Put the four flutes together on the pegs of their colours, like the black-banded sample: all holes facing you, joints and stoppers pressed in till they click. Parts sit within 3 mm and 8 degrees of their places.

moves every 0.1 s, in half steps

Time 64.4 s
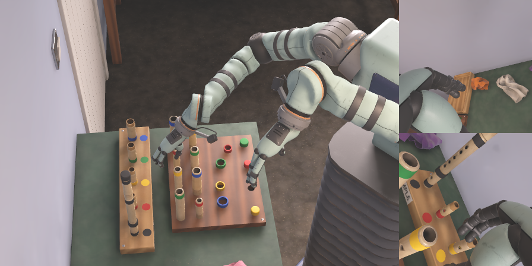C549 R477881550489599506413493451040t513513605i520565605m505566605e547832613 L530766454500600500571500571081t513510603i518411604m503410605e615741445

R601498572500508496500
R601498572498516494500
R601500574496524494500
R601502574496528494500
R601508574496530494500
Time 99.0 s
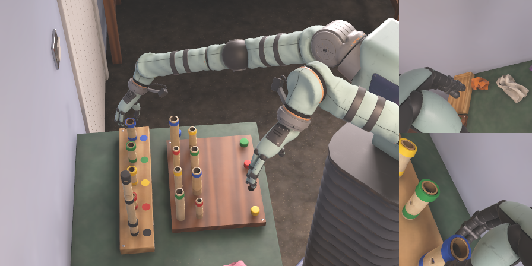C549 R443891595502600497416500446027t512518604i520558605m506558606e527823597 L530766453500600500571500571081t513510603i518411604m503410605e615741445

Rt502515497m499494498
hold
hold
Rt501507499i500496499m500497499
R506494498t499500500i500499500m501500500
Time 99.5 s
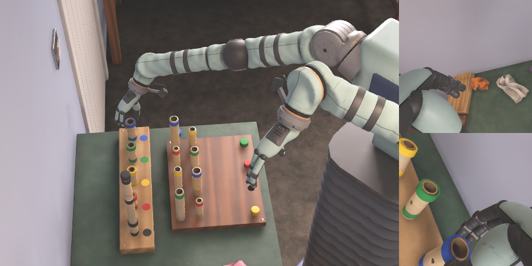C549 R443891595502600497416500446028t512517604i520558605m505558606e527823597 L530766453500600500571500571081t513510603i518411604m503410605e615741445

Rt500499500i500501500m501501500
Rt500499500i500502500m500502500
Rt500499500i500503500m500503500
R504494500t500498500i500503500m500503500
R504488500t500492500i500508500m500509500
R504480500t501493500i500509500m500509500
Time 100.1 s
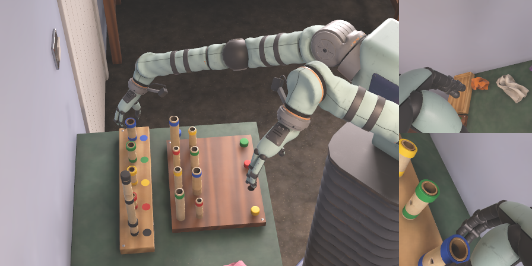C549 R443891595502600497416500446037t512513605i520563606m506563606e528823598 L529766453500600500571500571081t513510603i518411604m503410605e615741445

R506462498500498502500
R512442494i500503500
R536436475498496504500
R565442449498492504500
R585456430498488506500
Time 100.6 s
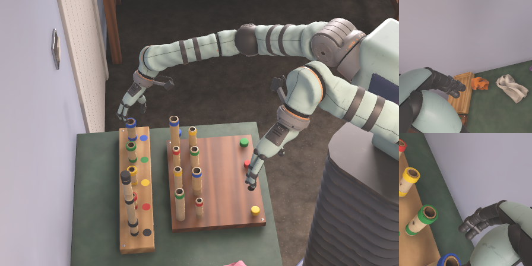C549 R450878590500600497418498443049t513508605i520570606m506570606e539822615 L529766454500600500571500571081t513510603i518411604m503410605e615741445

R595472420496486506500
R597478418496488506500
R595482418496488504500
R587498424496488504500
R573518437496490504500
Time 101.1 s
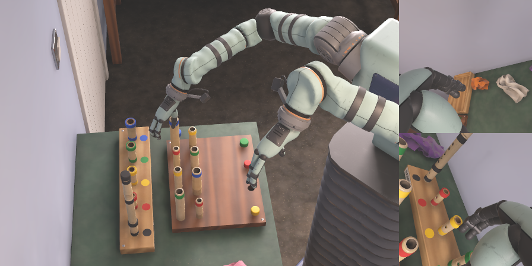C549 R474874568494600495425493434049t513508605i520570606m506570606e553821627 L530766453500600500571500571081t513510603i518411604m503410605e615741445

R545534461498494502500
R520542486498496500500
R506526498
R502506500
hold
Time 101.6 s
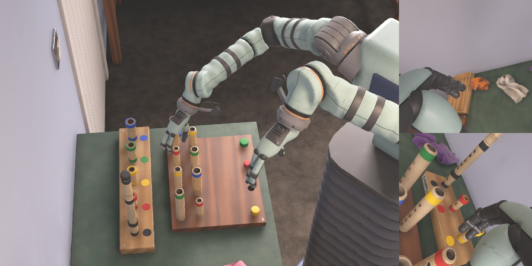C549 R480882563494600493427491432049t513508605i520570606m506570606e557827625 L529766453500600500571500571081t513510603i518411604m503410605e615741445

hold
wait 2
R502498502
R500498502
hold
hold
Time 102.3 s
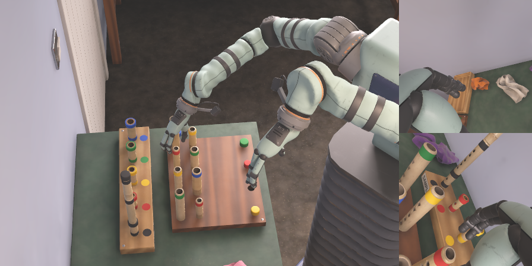C549 R480882563494600493427491432049t513508605i520570606m506570606e557827625 L530766453500600500571500571081t513510603i518411604m503410605e615741445

hold
R502522500t500506500i500496500m500494500
R502550500502500500500
R502572500i500495500m500494500e507542470
R502580500t500504500i500495500m500494500
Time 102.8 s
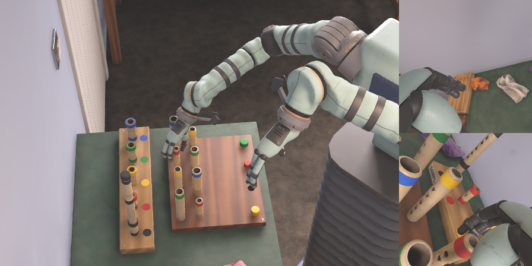C549 R479895563494600494427492432038t513514605i520565606m506564606e557832621 L530766453500600500571500571081t513510603i518411604m503410605e615741445

R504564500t500504500i500494500m500494500
R504540500t500504500i500494500m500494500
R504516500t500504500i500494500m500494500
Rt500504500i500494500m500494500
Rt500505500i500494500m500494500
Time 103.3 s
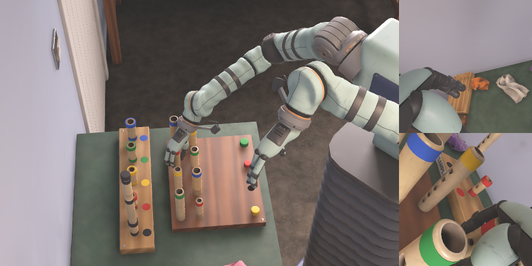C549 R480902563493600494427491432023t513519605i520556606m506554606e558837617 L530766453500600500571500571081t513510603i518411604m503410605e615741445

Rt500505500i500494500m500494500
R502502502t500505500i500493500m500498499
Rt500500499i500493500
Rt500504499i500498499m499496498
Rt501510498i499496498m499493498
Rt501516496i498494497m499491497
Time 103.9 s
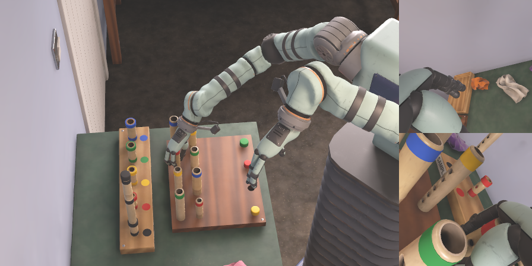C549 R479902563493600494427491432016t513522604i521551606m505551605e558837617 L530766453500600500571500571081t513510603i518411604m503410605e615741445

R504496502t501516495i498492497
R504476502t501516495m500491496
R498448498
R482428478
R463420455500502500500
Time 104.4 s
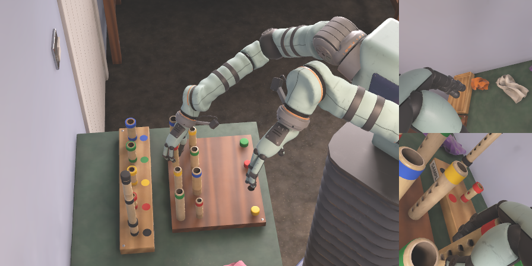C549 R478893561494600494427492432015t513523604i520551606m506551606e556833619 L529766454500600500571500571081t513510603i518411604m503410605e615741445

R445426437
R435436427500502500500
R431440423500502502500e433498433
R431440423500504502500
R433440423
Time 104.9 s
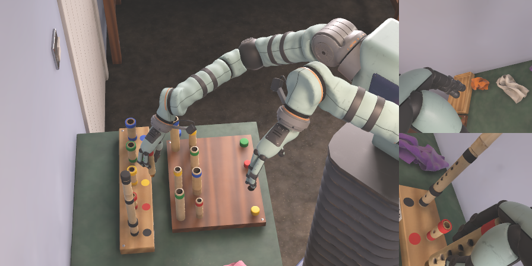C549 R459876542494600495425492434015t513523604i520551606m506551606e537831604 L529766453500600500571500571081t513510603i518411604m503410605e615741445

R437444427
R451466441
R467494459500502502500
R486516480
R498524494
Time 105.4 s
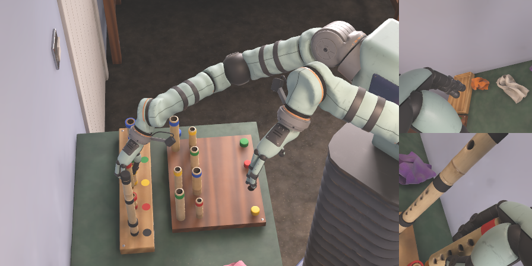C549 R447871528493600495425492435015t513523604i520551606m506551606e527828588 L529766453500600500571500571081t513510603i518411604m503410605e615741445

R504520500
R504512502
hold
hold
hold
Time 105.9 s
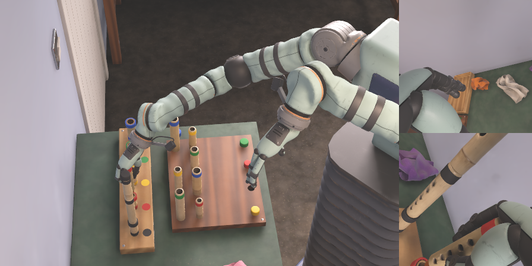C549 R447875528493600495425491435015t513523604i520551606m506551606e527830587 L530766453500600500571500571081t513510603i518411604m503410605e615741445

hold
R504502500498500500500
R504510500496500500500
R504512500
R502510500
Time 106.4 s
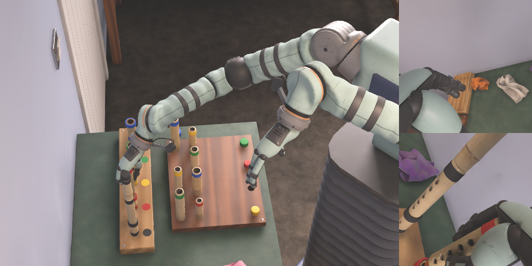C549 R447878528493600493425490435015t513523604i520551606m506551606e528831586 L529766453500600500571500571081t513510603i518411604m503410605e615741445

R502512502
R504514500
R504518500
R504522500
R502522500
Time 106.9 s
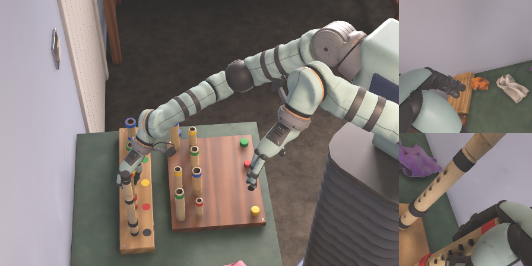C549 R447883528493599493425490435015t513523604i520551605m506551606e529832584 L530766453500600500571500571081t513510603i518411604m503410605e615741445

R500522504t500515495i499492497m499492497
R500524504
R498520504
R502510502502502500500t501515496m500491497
R506500500502506500500
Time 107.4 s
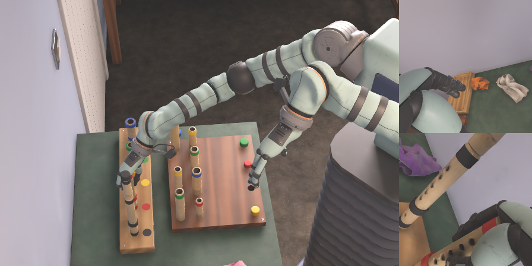C549 R447884528492599493424489435014t513523604i521550605m505550606e528832583 L531765453500600500571500571081t513510603i518411604m503410605e615741445

R504498500
hold
hold
hold
Rt501512497i498494498m499493497
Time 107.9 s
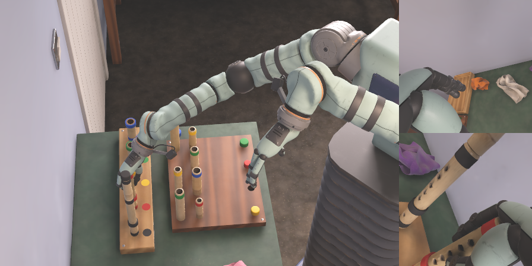C549 R447884528492599493423489437015t513523604i521550605m506550606e529833584 L529766453500600500571500571081t513510603i518411604m503410605e615741445

R502498500t500504499i499498499m500498499
R502496500t500499500i500501500m500501500
Rt500499500
Rt500498500i500502500m500502500
R504496502t500498500i500502500m500502500
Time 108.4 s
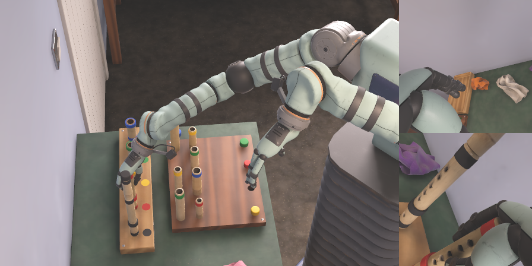C549 R447883528492599493423490437019t512521605i521552605m506552607e529833584 L529766453500600500571500571081t513510603i518411604m503410605e615741445

R504492502t500495500i500507500m500507499
R504484500t500490500i500512500m500513499
R502462500t500486500i500516500m500517499
R502438500t500490500
R506410500t500496500i499507500
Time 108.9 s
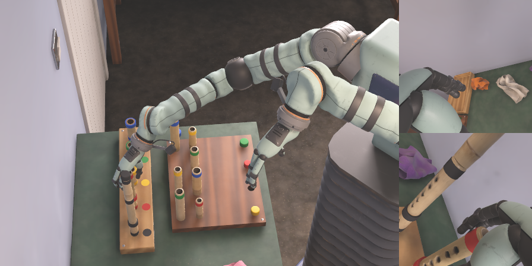C549 R447876528492599493423490437048t512508605i521568605m506569605e528830587 L529766453500600500571500571081t513510603i518411604m503410605e615741445

R514396504500498498500
R550434519500490498500
R591482534502484498500
R611510544502480498500e558510587
R615522544502478498500
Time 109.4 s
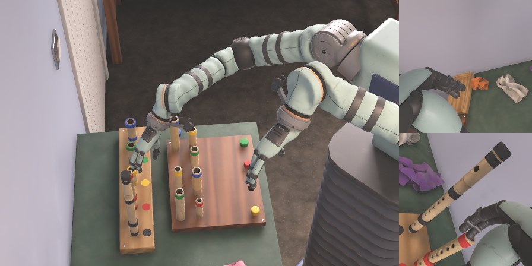C549 R463864534493600494430491429051t512507605i520571605m506572605e534827605 L530766453500600500571500571081t513510603i518411604m503410605e615741445

R605540538502478498500
R587554530502482496500
R550558519500488496500
R520552508500494498500
R506530500
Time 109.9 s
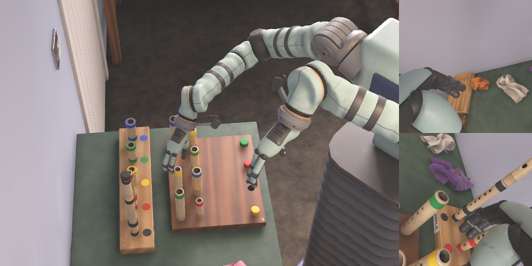C549 R481877541496600494440493420051t512507605i520571605m506572605e547831615 L530766453500600500571500571081t513510603i518411604m503410605e615741445

hold
hold
hold
R504496502
hold
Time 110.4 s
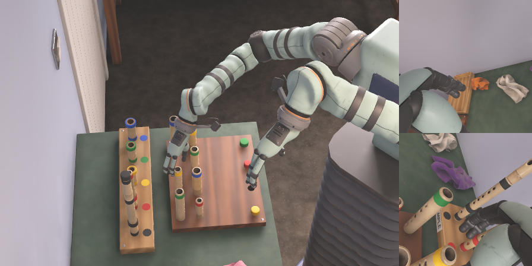C549 R481879541496600494440493420051t512507605i520571605m506572605e547831614 L530766453500600500571500571081t513510603i518411604m503410605e615741445

R502510500t500506500i500495500m500495500
R502534500
R502558500t500506500m500495500
R502578502t500504500i500495500m500495500e517540470
R504574500t500504500i500495500m500495500
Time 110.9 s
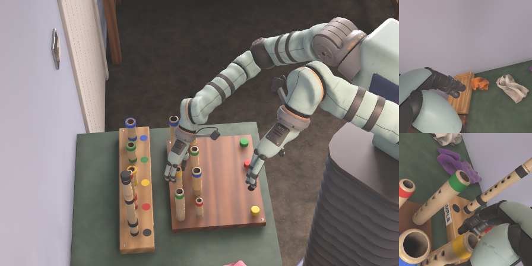C549 R481892541496600494440493420039t512514605i520565606m506566605e549837610 L529766453500600500571500571081t513510603i518411604m503410605e615741445

R504552500t500504500i500495500m500495500
R504528500t500504500i500494500m500495500
R504508500t500504500i500494500m500495500
R504502502t500505500i500494500m500495500
R502502502502500500500t500505500i500494500m500495500
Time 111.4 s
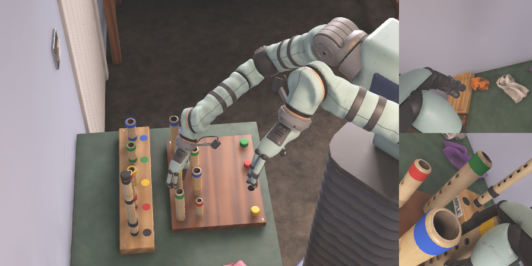C549 R481899541496600494440493420025t513520605i520556606m506558605e551840607 L530766453500600500571500571081t513510603i518411604m503410605e615741445

Rt500505500i500494500m500495500
Rt500505500i500499500m500495500
Rt500502499i500497499m500499499
Rt501507498i499494498m500497498
Rt501513496i499491497m499495497
Rt501516495i499490497m499493497
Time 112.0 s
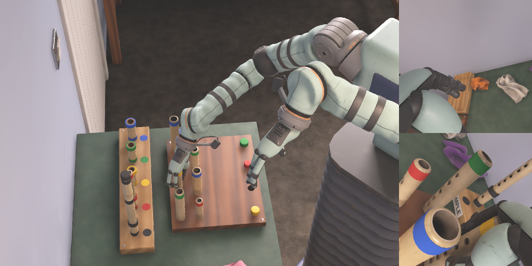C549 R481899541496600494440493420018t513523604i520554606m505554605e551840607 L530766453500600500571500571081t513510603i518411604m503410605e615741445

R502486500
R502460500
R484430504
R456412513
R432408519500502500500
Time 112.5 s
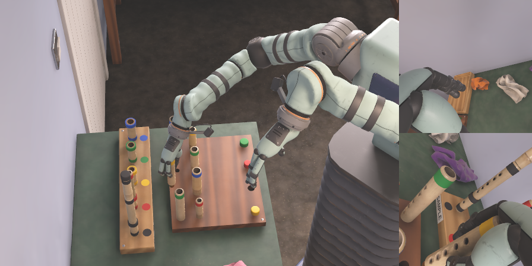C549 R474884543496600495440493421017t512523604i521553605m505554605e546834610 L530766453500600500571500571081t513510603i518411604m503410605e615741445

R414414524
R406420524500502500500
R404420524e443464461
R416436522500504502500
R438468517
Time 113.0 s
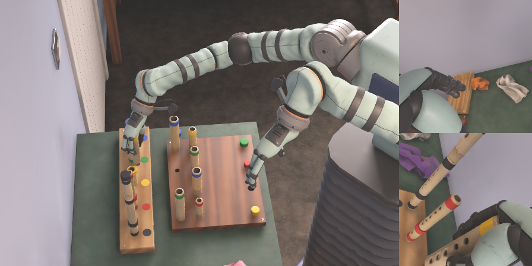C549 R449866549496600494438493422017t512523604i521553605m505554605e531823603 L529766453500600500571500571081t513510603i518411604m503410605e615741445

R462496513
R488516504
R502522500
R504516500
R504508500
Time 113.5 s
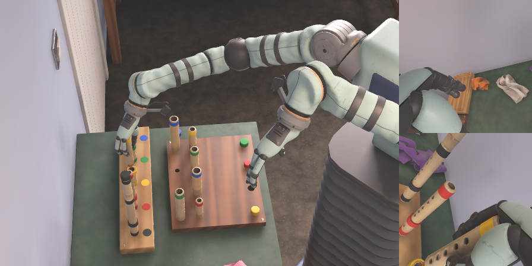C549 R446870550496600495438493422017t512523604i521553605m505554605e528823598 L530766453500600500571500571081t513510603i518411604m503410605e615741445

Rt503515496i497491497
hold
hold
R504502502498486498500
R504508502496476498500
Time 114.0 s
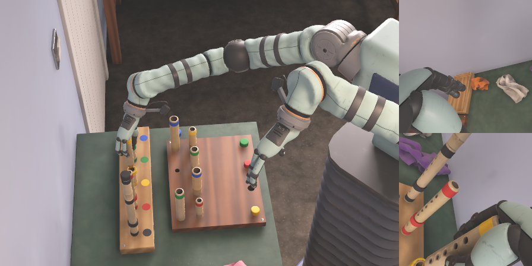C549 R446871551497600493443493418017t513523604i520553605m505553605e528824597 L530766453500600500571500571081t513510603i518411604m503410605e615741445

R504510500496482498500
R504510498
R504512498
R504514500
R506518502t500515495m501495498
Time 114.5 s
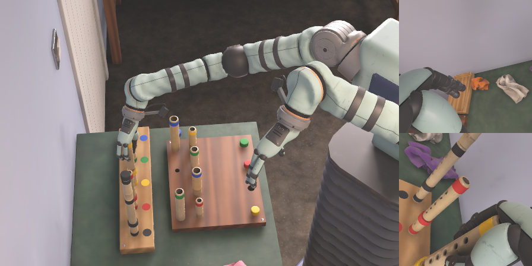C549 R446876550498600492448492415017t513523604i520553605m505553605e527825593 L530766453500600500571500571081t513510603i518411604m503410605e615741445

R504520502
R502522502
R500522502
R500520502502500500500
R500520504502502500500
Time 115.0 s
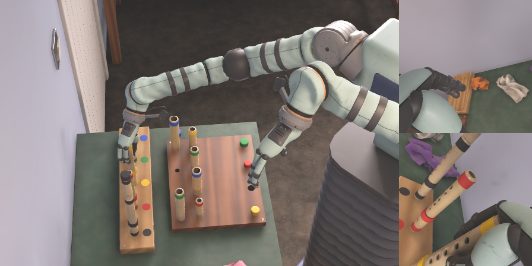C549 R446879550497600492447491415017t512523604i520553605m506553605e526826590 L530765453500600500571500571081t513510603i518411604m503410605e615741445

R502510504502510500500
R504500502502516498500
R504498500t502515496m499493498
R504498500500504500500
hold
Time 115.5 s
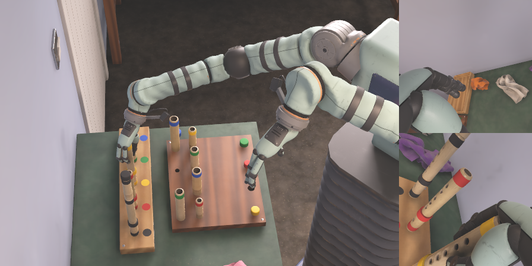C549 R445879550497600492441492420017t512523604i520553605m505553605e528827593 L529766454500600500571500571081t513510603i518411604m503410605e615741445

hold
hold
hold
Rt501511497i499493498m500495498
Rt500504499i500498499m500498499
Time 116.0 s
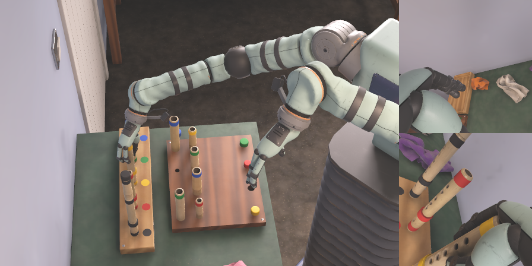C549 R446879550497600492441492420018t512523604i520553605m505553605e528827594 L530766453500600500571500571081t513510603i518411604m503410605e615741445

R504496500t500499500i500501500m500501500
Rt500499500i500501500m500501500
Rt500498500i500502500m500502500
R504496502t500498500i500502500m500502500
R504492502t500495500i499507500m500507500
R502484500t500490500i500512500m500511500
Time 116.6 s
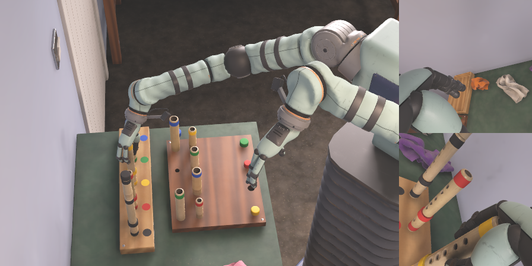C549 R446878550497600492441492420026t512519604i520557606m505558605e528827594 L530766453500600500571500571081t513510603i518411604m503410605e615741445

R502464500t501486500i500515500m500515500
R504442500t501490500
R504416500
R510400494t500498500
R537432469502504500500
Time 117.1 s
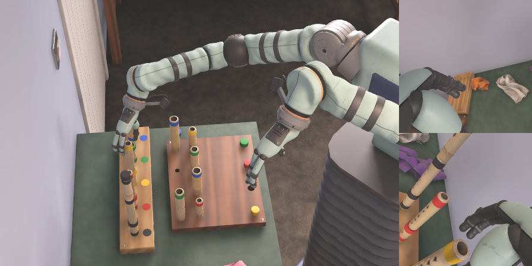C549 R446861550497600493441492420053t513507604i520572606m505572605e527820600 L529766453500600500571500571081t513510603i518411604m503410605e615741445

R567478445502508500500
R583510430500512500500
R589524424500512500500
R589530424502512498500
R589530426502512498500e518542484
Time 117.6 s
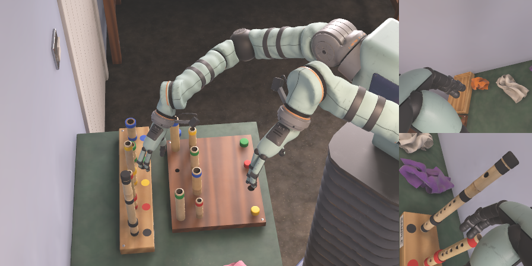C549 R467864532496600496432494426054t513506605i520572606m505572605e533823606 L530766453500600500571500571081t513510603i518411604m503410605e615741445

R583532430500512500500
R573536439500510500500
R547540461500506498500
R520540486
R506526498500500500500
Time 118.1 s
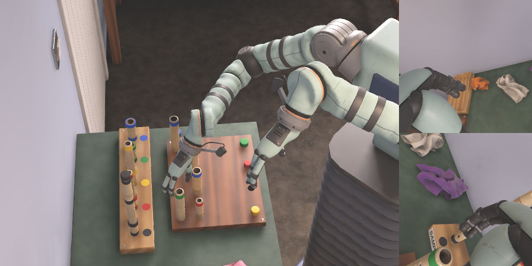C549 R482873519496600497427495432054t513506605i520572606m505572605e538834600 L530766453500600500571500571081t513510603i518411604m503410605e615741445

hold
hold
hold
R502520502t500503500i500498500m500497500
R502550502t500505500i500496500m500495500
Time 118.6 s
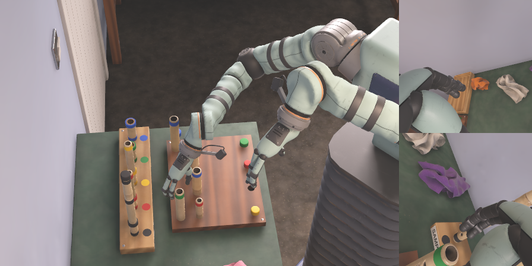C549 R482878519496600497427495432053t513506605i520572606m505572605e539835600 L530766453500600500571500571081t513510603i518411604m503410605e615741445

R502570500t500505500m500495500
R502578500t500505500i500496500m500495500
R502564500t500504500i500495500m500495500
R504540500t500504500i500495500m500495500
R504516500t500504500i500495500m500495500
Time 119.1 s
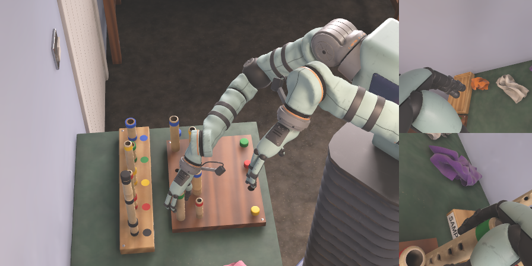C549 R482896519496600496427495432038t513513605i520565606m505564605e543841596 L529766453500600500571500571081t513510603i518411604m503410605e615741445

Rt500504500i500494500m500495500
Rt500504500i500494500m500495500
R502502502t500504500i500494500m500495500
Rt500504500i500494500m500495500
Rt500505500i500494500m500495500
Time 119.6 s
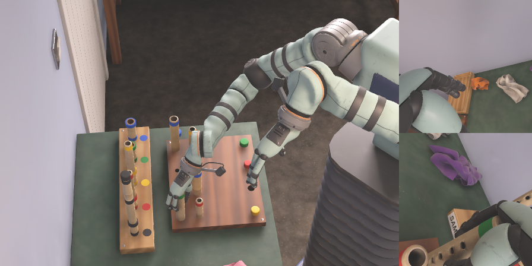C549 R482896519496600496427494432026t513518605i520557606m505557605e543841596 L530766453500600500571500571081t513510603i518411604m503410605e615741445

Rt500505500i500494500m500495500
Rt500503499i500497499m500498499
Rt500508498i499495498m500496498
R504498502t501514496i499493497m500494497
R504476502t501515496i499492497m500493497
R502448502t501516496i499491497m500492497
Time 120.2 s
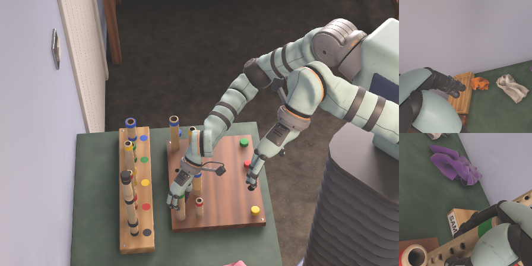C549 R482896519496600496427495432020t513521604i520554605m505554605e543841596 L530766453500600500571500571081t513510603i518411604m503410605e615741445

R496416508t501515496
R488396520500502500500
R475402542
R459420565
R446438581
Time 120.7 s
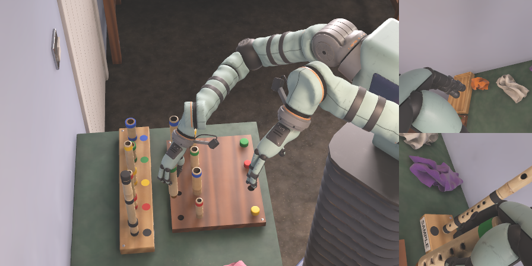C549 R476872528496600496426495432020t513521604i521554605m505554605e537828606 L530766453500600500571500571081t513510603i518411604m503410605e615741445

R440452587e493452536
R440460591500502500500
R440460591
R440458589
R440460589502502502500
